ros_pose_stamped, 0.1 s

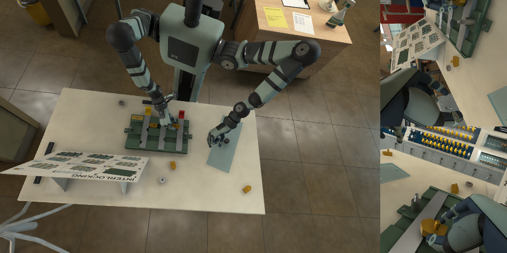R 382 84 45, -13 56 -82, 96 28 4, 11, tips 14 22 104, 13 53 105, 6 38 53, -9 36 47. L 430 302 126, 56 29 -77, -47 88 -1, 20, tips 13 -17 104, 13 -61 105, 5 -37 62, -8 -34 55. Base. Camera 761 193 923, -42 -3 -91, -36 93 13
right_pose: {position: {x: 0.3823, y: 0.0840, z: 0.0453}, orientation: {x: -0.568, y: -0.766, z: -0.196, w: 0.229}}
right_gripper: {position: 0.0112}
right_thumb: {thumb_x: 0.0138, thumb_y: 0.0219, thumb_z: 0.1043}
right_index: {index_x: 0.0127, index_y: 0.0534, index_z: 0.1053}
right_middle: {middle_x: 0.0055, middle_y: 0.0381, middle_z: 0.0529}
right_ring: {ring_x: -0.0087, ring_y: 0.0359, ring_z: 0.0472}
left_pose: {position: {x: 0.4298, y: 0.3022, z: 0.1260}, orientation: {x: -0.231, y: 0.912, z: 0.078, w: 0.329}}
left_gripper: {position: 0.0196}
left_thumb: {thumb_x: 0.0127, thumb_y: -0.0168, thumb_z: 0.1045}
left_index: {index_x: 0.0130, index_y: -0.0613, index_z: 0.1051}
left_middle: {middle_x: 0.0051, middle_y: -0.0367, middle_z: 0.0618}
left_ring: {ring_x: -0.0081, ring_y: -0.0341, ring_z: 0.0554}
base: {forward: 0.0000, left: 0.0000, turn_left: 0.000}

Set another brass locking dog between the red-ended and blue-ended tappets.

right_pose: {position: {x: 0.3844, y: 0.0808, z: 0.0437}, orientation: {x: -0.570, y: -0.763, z: -0.203, w: 0.229}}
right_gripper: {position: 0.0000}
right_thumb: {thumb_x: 0.0154, thumb_y: 0.0350, thumb_z: 0.1011}
right_index: {index_x: 0.0148, index_y: 0.0403, index_z: 0.1013}
right_middle: {middle_x: 0.0055, middle_y: 0.0381, middle_z: 0.0528}
right_ring: {ring_x: -0.0087, ring_y: 0.0359, ring_z: 0.0471}
left_pose: {position: {x: 0.4300, y: 0.3018, z: 0.1260}, orientation: {x: -0.231, y: 0.912, z: 0.079, w: 0.329}}
left_thumb: {thumb_x: 0.0126, thumb_y: -0.0167, thumb_z: 0.1045}
left_index: {index_x: 0.0131, index_y: -0.0619, index_z: 0.1050}
left_middle: {middle_x: 0.0050, middle_y: -0.0364, middle_z: 0.0625}
left_ring: {ring_x: -0.0081, ring_y: -0.0341, ring_z: 0.0555}
